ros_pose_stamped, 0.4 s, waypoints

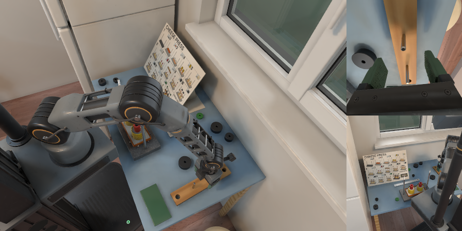R 394 -378 74, 2 0 -100, -14 -99 -1, 74. Base. Camera 44 -526 965, 42 41 -81, 74 -68 3
pose: {position: {x: 0.3941, y: -0.3777, z: 0.0736}, orientation: {x: -0.998, y: 0.068, z: -0.009, w: 0.003}}
gripper: {position: 0.0739}
base: {forward: 0.0000, left: 0.0000, turn_left: 0.000}

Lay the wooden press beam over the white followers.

pose: {position: {x: 0.3940, y: -0.3799, z: 0.0443}, orientation: {x: -0.994, y: 0.111, z: -0.003, w: 0.002}}
